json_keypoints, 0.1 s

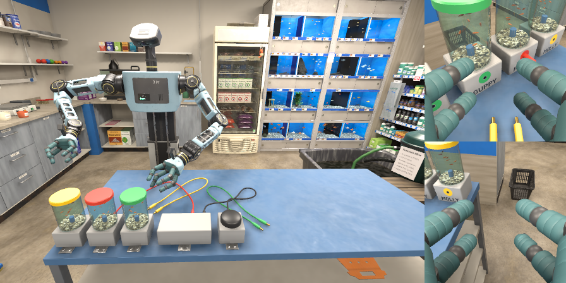R 502 -315 1042, 93 18 -33, 19 -98 0, 36, tips 19 -26 131, 19 26 131, -19 27 131, -19 -26 131. L 627 118 990, 75 -58 -32, -61 -79 0, 36, tips 19 26 131, 19 -26 131, -19 -26 131, -19 26 131. Base. Camera 1286 301 1411, -93 4 -35, 4 100 1
{"right": {"points": [390.8, -337.2, 1081.0, 496.7, -287.9, 1041.8, 507.5, -342.4, 1041.7], "thumb": [18.6, -26.1, 130.9], "index": [18.6, 25.8, 131.2], "middle": [-18.6, 26.6, 131.0], "ring": [-18.6, -26.2, 131.0]}, "left": {"points": [537.4, 187.1, 1028.2, 610.0, 95.4, 989.4, 644.4, 139.6, 989.7], "thumb": [18.6, 26.0, 131.0], "index": [18.6, -26.1, 130.9], "middle": [-18.6, -26.3, 131.2], "ring": [-18.6, 26.2, 131.2]}, "base": [0.0, 0.0, 0.000]}

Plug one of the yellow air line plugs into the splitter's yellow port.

{"right": {"points": [390.8, -337.8, 1080.8, 496.6, -288.3, 1041.6, 507.5, -343.1, 1041.6], "thumb": [18.6, -26.4, 130.9], "index": [18.6, 25.9, 131.2], "middle": [-18.6, 26.9, 130.9], "ring": [-18.6, -26.7, 130.9]}, "left": {"points": [537.6, 186.3, 1014.4, 614.1, 99.6, 975.7, 640.8, 133.9, 975.9], "thumb": [18.6, 21.1, 130.0], "index": [18.6, -19.1, 129.9], "middle": [-18.6, -18.3, 129.2], "ring": [-18.6, 18.2, 129.2]}, "base": [0.0, -0.1, 0.000]}
